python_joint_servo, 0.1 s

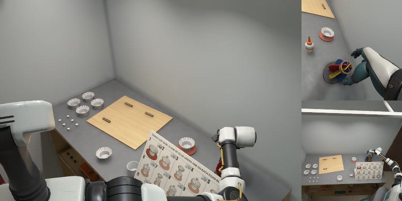R joints 12 58 75 58 -56 -3, 463 -620 165, 2 0 -100, 98 -17 2, 88, tips 15 -5 124, 23 98 125, 6 98 125, -10 40 66, -22 39 59. Torso joints 431. Base. Camera -426 -245 1117, 81 -4 -58, -9 -99 -6
arm.servo_j([0.210, 1.017, 1.317, 1.020, -0.978, -0.048])
arm.gripper.move(0.088)
arm.move_thumb(0.015, -0.005, 0.124)
arm.move_index(0.023, 0.098, 0.125)
arm.move_middle(0.006, 0.098, 0.125)
arm.move_ring(-0.010, 0.040, 0.066)
arm.move_little(-0.022, 0.039, 0.059)
torso.move(0.431)
base.move(0.000, 0.000, 0.000)

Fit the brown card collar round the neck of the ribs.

arm.servo_j([0.204, 1.073, 1.367, 1.052, -1.009, -0.004])
arm.gripper.move(0.089)
arm.move_little(-0.021, 0.039, 0.059)
